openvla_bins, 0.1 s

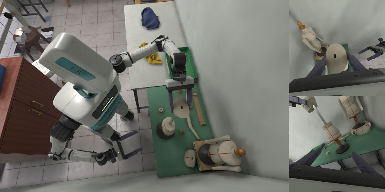R -41 306 992, 88 -34 33, 24 92 31, 128. L 189 69 766, 12 92 38, -99 15 -5, 80. Base. Camera 1950, -2 -40 -92

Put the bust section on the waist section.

128 128 128 128 128 128 255 121 135 124 128 128 128 140 128 128 128
